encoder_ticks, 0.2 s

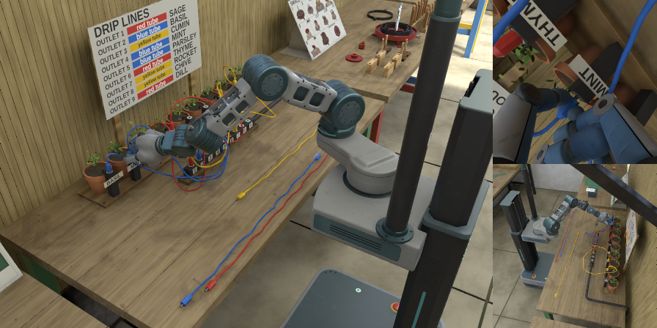R joints 26 -82 54 83 47 -2 -56, 731 258 118, 88 0 -48, -3 100 -5, 3, tips 0 -21 159, -17 0 123, 0 1 149, 23 0 94. Torso joints 553. Base. Camera -217 1057 916, 45 -68 -58, -84 -54 -1
2345,1118,2660,2996,2577,2021,1413,3,0,-21,159,-17,0,123,0,1,149,23,0,94,553,0,0,2048

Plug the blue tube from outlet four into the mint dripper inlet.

2345,1120,2662,2994,2575,2021,1412,0,0,-28,157,-24,0,113,0,-9,141,24,0,98,553,0,0,2048
